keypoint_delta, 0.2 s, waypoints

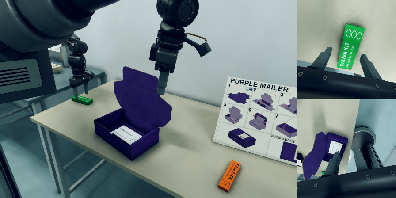R 44 219 515, -10 98 15, -20 13 -97, 34. L -391 522 1076, 0 100 0, -46 0 -89, 72. Base. Camera 567, 1 45 89, 100 -2 0

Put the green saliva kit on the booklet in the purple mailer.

R500500500 L502508496 B500500500
